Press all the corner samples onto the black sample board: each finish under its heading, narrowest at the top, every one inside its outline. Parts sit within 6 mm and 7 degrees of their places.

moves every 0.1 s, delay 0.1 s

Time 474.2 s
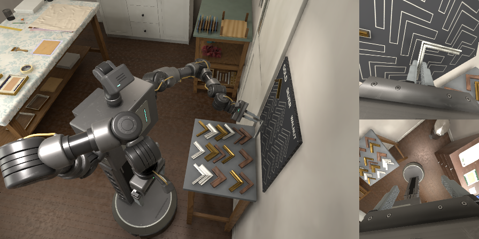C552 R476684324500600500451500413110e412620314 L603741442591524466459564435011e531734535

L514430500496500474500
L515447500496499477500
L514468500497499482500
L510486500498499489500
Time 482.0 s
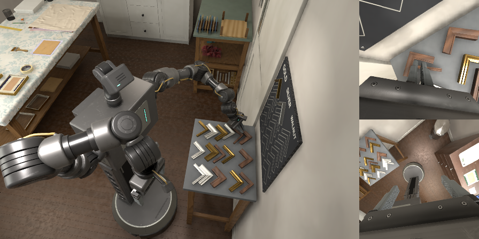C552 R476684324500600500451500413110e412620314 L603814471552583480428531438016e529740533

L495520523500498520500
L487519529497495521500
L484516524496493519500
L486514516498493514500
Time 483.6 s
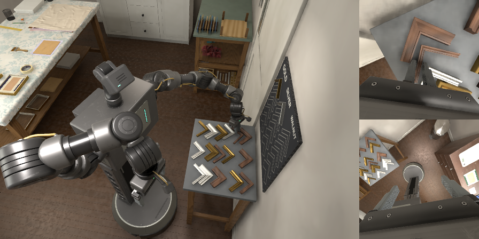C552 R477684324500600500451500413110e412620314 L598833484518597482428500431017e535745523

hold
hold
hold
L500492500
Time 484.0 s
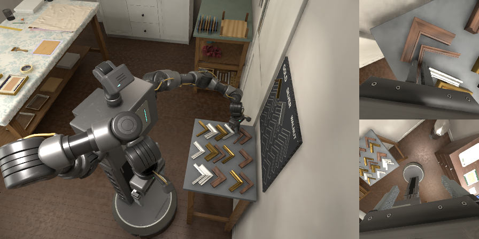C552 R477684324500600500451500413110e412620314 L598833484518597482428501431011e534745524

L500478500
L501469496499501496500
L504469489498502488500
L506471478496503480500
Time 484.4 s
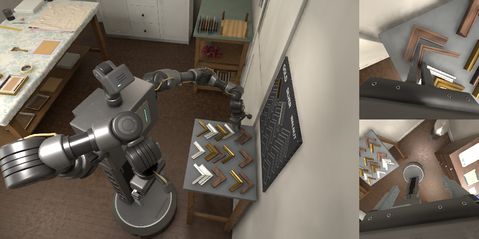C552 R477684324500600500451500413110e412620314 L599824483522596481427503431011e534742527

L508469467494504475500
L508464458494504472500
L507458452494504471500
L506453449494504472500
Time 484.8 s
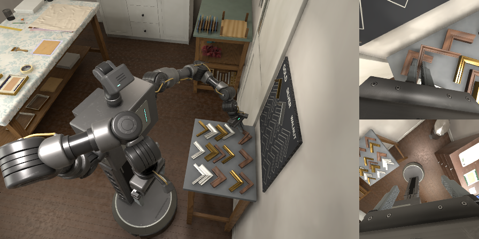C552 R476684324500600500451500413110e412620314 L602811469553580473429525434011e527739535

L504449448494503473500
L502446449495502475500e498517492
L501444451495501476500e500522486
L500442453496501478500
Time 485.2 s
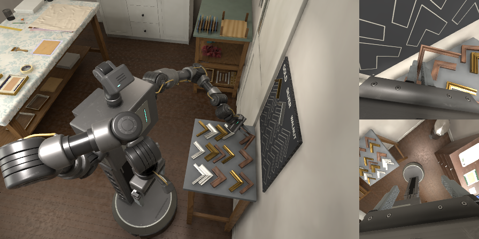C552 R476684324500600500451500413110e412620314 L603789448577554465439544434011e525744535

L499441455497501479500
L497440456497501480500
L496440458497500481500
L497438460498499483500
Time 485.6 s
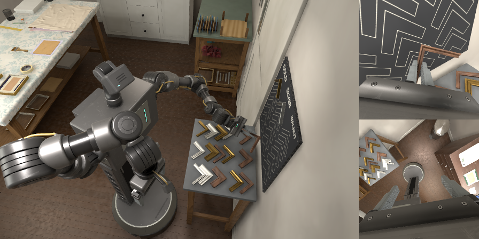C552 R477684324500600500451500413110e412620314 L602765430588529462453556432011e526756524

L496437461499499483500
L496436462499499483500e511526432
L496436463499499484500
L497435464499499485500
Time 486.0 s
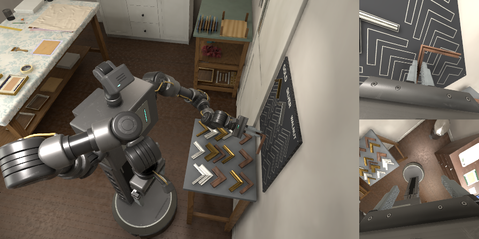C552 R477684324500600500451500413110e412620314 L600739415592507463467564431011e530768501

L498434466500498484500
L502441470500498485500
L508455477501498486500e515486468
L509472486501499490500
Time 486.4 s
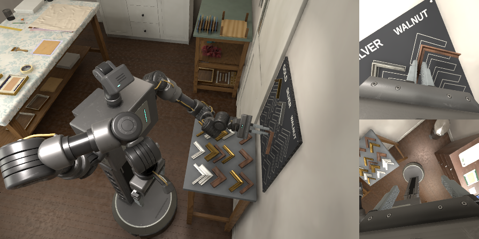C552 R476684324500600500451500413110e412620314 L600714401593488465482569430011e535770473

L506488495
L502497500500500498500
L499500501500500499500
hold
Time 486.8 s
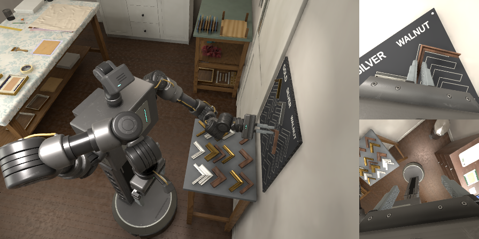C552 R477684324500600500451500413110e412620314 L603709399592481465488571430011e538766470

L501500498500500500509
L510500497
L519500497
L522501497
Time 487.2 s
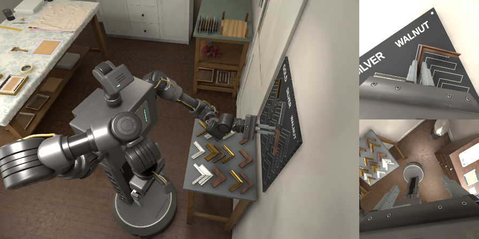C552 R476684324500600500451500413110e412620314 L605709398592481466488571430012e539766470

L519501497
L514500498
L510499498
L506499499
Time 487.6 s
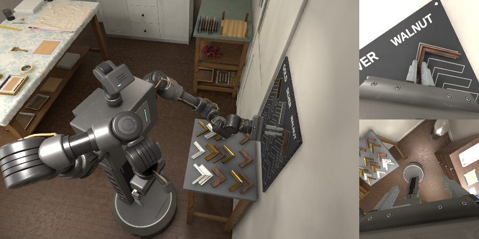C552 R477684324500600500451500413110e412620314 L613710397592481466488571430012e542762472

L503500499
L502500500500500500509
hold
hold
hold
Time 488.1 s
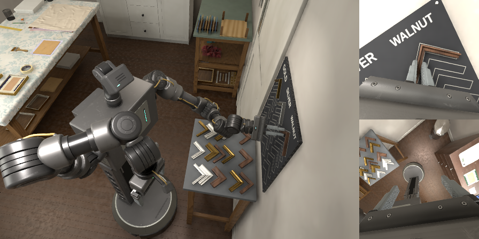C552 R476684324500600500451500413110e412620314 L613710396592481465488571430012e542762472

hold
L501500500500499500510
L501500500500499501508
L500500500
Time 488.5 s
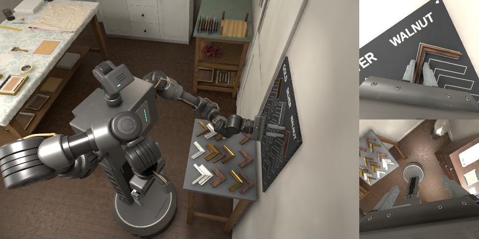C552 R476684324500600500451500413110e412620314 L614710396592481466488571430022e542762472

hold
hold
hold
hold
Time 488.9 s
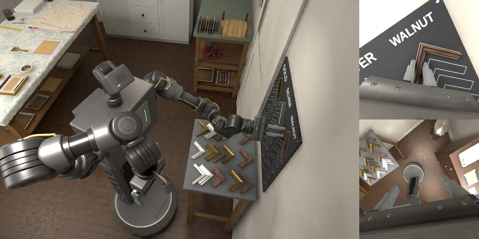C552 R476684324500600500451500413110e412620314 L614710397592482466488571430020e542762472

hold
L486500502
L473503506500500499503
L469517515
L474532523500500500505e480521528
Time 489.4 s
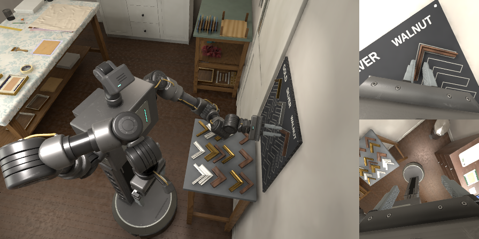C552 R477684324500600500451500413110e412620314 L609710398592482466488571430020e540764471

L479546532500501502500
L482554538499503504503
L483557541500506509500
L482556541501509514500
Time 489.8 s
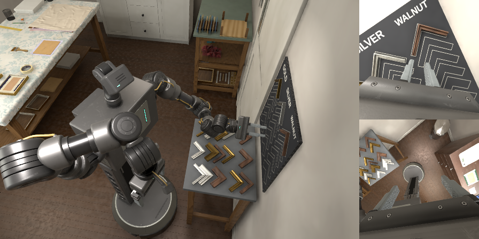C552 R476684324500600500451500413110e412620314 L599727409592484464485570430028e530772488

L480555542502511518500e489456593
L479554543502511519500e492438590
L478552544503511520500
L476551545505510520500
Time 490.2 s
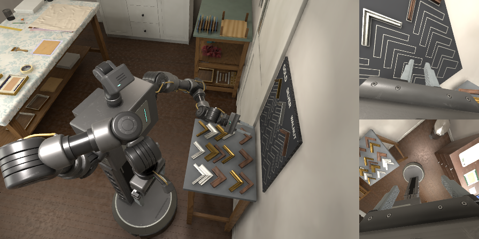C552 R477684324500600500451500413110e412620314 L591750427587505451460565435028e524757524

L474550546506509520500
L471548547507508521500
L469546549508507522500
L467544550510506522500
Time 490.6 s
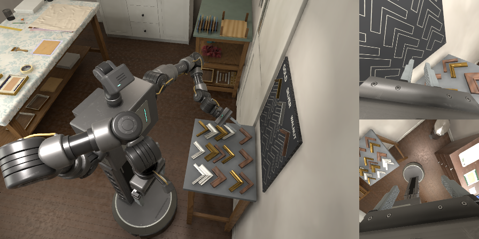C552 R477684324500600500451500413110e412620314 L580770446575532442435555447028e520727547

L466543550510504522500
L464542551511502522500
L462541551512500523500
L461540551513498523500
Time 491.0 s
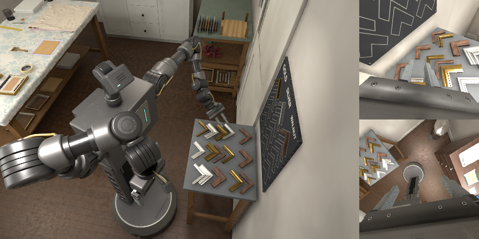C552 R476684324500600500451500413110e412620314 L566788467557561445418538458028e518703552

L459541550514495523500
L459543548514492524500
L463548541513489524500
L469552534512487523500
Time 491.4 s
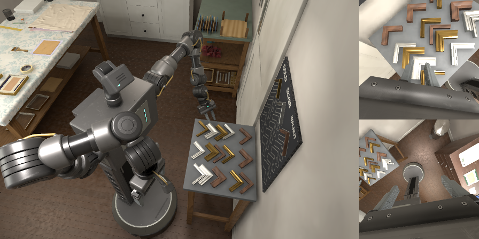C552 R476684324500600500451500413110e412620314 L549805487535585461411517457028e518695551

L479549521509488518500
L489541510506491512500
L496524502504495506500
hold
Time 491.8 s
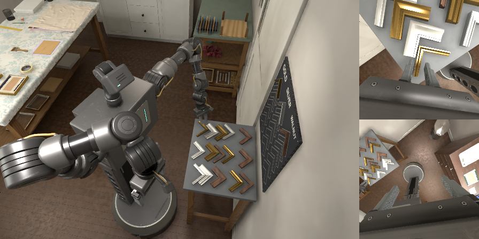C552 R477684324500600500451500413110e412620314 L540826498515596478418500443028e517711552

hold
hold
hold
L501509500
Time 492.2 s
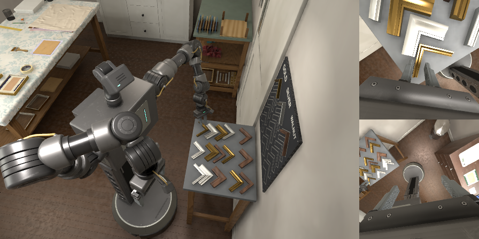C552 R476684324500600500451500413110e412620314 L539827497515597479418500443028e517711551

L501516500
L500516500
L500510501500500500472
L499505500
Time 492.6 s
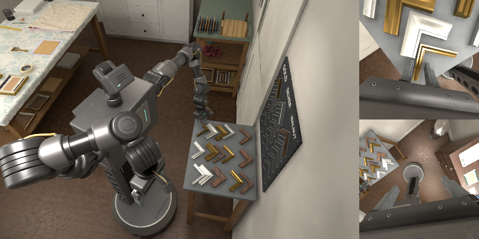C552 R477684324500600500451500413110e412620314 L540832498515597479418500443028e517716551

hold
L500500500
hold
hold
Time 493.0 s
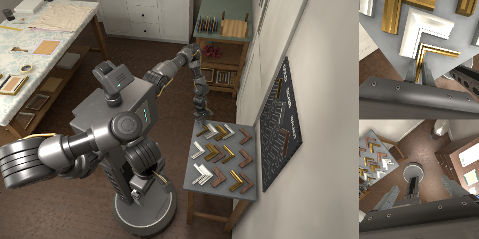C552 R476684324500600500451500413110e412620314 L540833497515597479418500443015e517717551

L500498500
L500485500
L503471499500500499500
L515461496499500496500
L530458493498500492500
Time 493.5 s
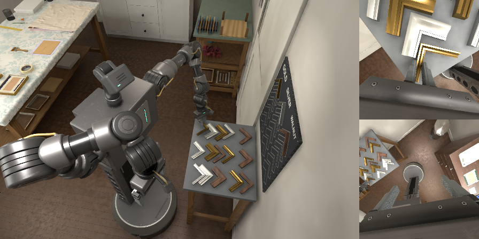C552 R477684324500600500451500413110e412620314 L540827498515597479418501443015e517712551

L544453490497500485500
L552450489495500478500
L553445489495500473500
L551442489495500472500
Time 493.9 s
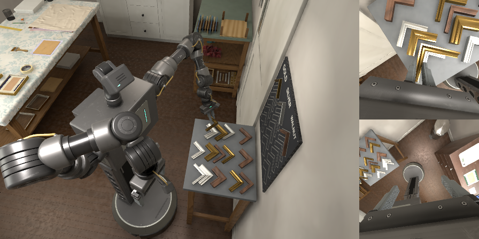C552 R477684324500600500451500413110e412620314 L556808494534591476419515443015e518698551

L547439490495500472500
L545436490494500471500
L541433491494500471500
L539431492495500471500
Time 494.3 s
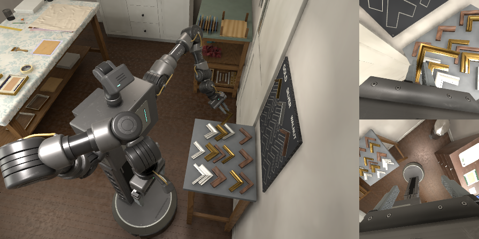C552 R476684324500600500451500413110e412620314 L576784490566569470430540441015e516687551

L536431492495500472500
L535430492495500472500
L535429492495500471500
L535430492495500471500
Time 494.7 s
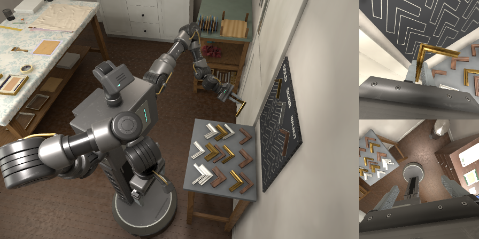C552 R477684324500600500451500413110e412620314 L591755487587536466450560437015e513685552

L539434492494500471500
L544441492494500472500
L543460492496500477500
L537479493497500484500
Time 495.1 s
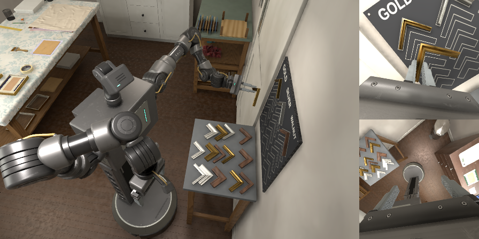C552 R476684324500600500451500413110e412620314 L607728483593497465477570432015e515695553

L523492495498500491500
hold
hold
hold
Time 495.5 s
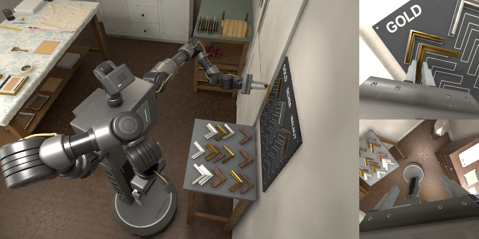C552 R477684324500600500451500413110e412620314 L618722482592482465488571430015e519707550

hold
hold
L502502499
hold
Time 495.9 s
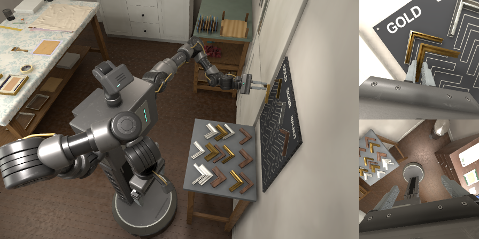C552 R476684324500600500451500413110e412620314 L617722481592482465487571430015e519707550

hold
hold
L508499498500500500509
L518499497
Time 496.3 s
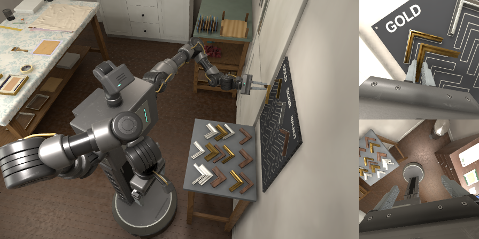C552 R477684324500600500451500413110e412620314 L617722481592482465487571430015e520708550

L522500496
L519501496
L514500497
L510500498
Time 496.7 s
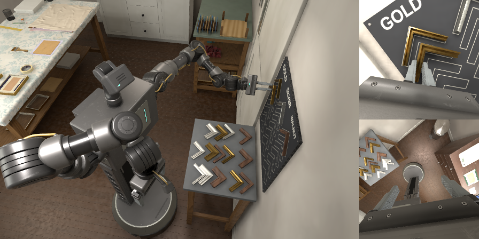C552 R477684324500600500451500413110e412620314 L625722480592482465487571430016e522713548

L505499499
L503499499
L502499500500499500509
hold
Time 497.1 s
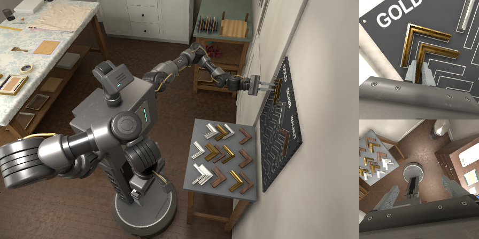C552 R476684324500600500451500413110e412620314 L628722479592482465487571430016e523715547

hold
L502499500500500500500
hold
L501499500500500500510
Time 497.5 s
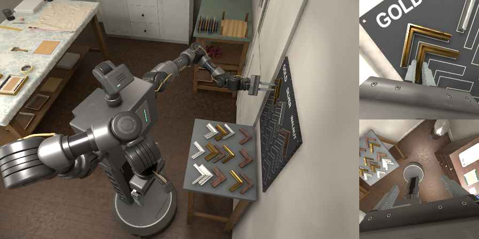C552 R476684324500600500451500413110e412620314 L628722479592482465487571430016e523715547

L501499500500500500508
hold
L500500500
hold
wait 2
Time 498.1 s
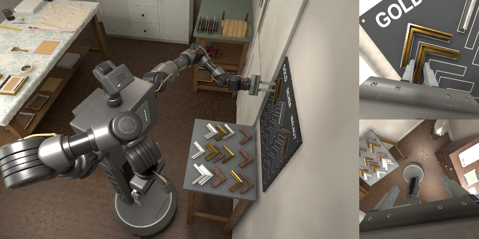C552 R476684324500600500451500413110e412620314 L628722479592482465487571430024e523715547

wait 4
L499499500
hold
hold
hold
L486499503
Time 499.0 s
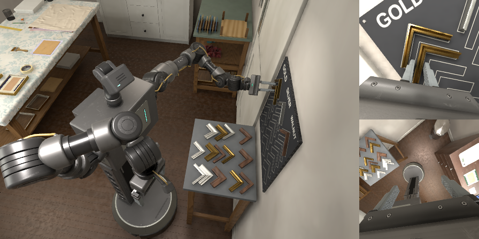C552 R477684324500600500451500413110e412620314 L628722479592482465487571430024e523715547

L473501504500500501500
L469509501498502508500
L473521494497504516503
L476537485496506522500
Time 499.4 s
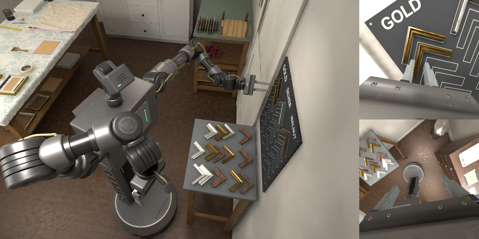C552 R477684324500600500451500413110e412620314 L620724480592486464483569430024e520708550

L476551477497506525504
L475559472498506525500
L473560471500506524500
L470559470501506523500
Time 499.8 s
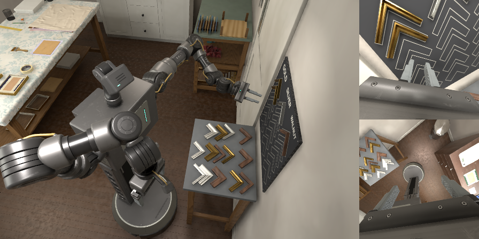C552 R476684324500600500451500413110e412620314 L610742472589514457457556429028e519704551

L468556470502506521500
L466554469502505520500
L464554469503505520500
L462552468504504519500
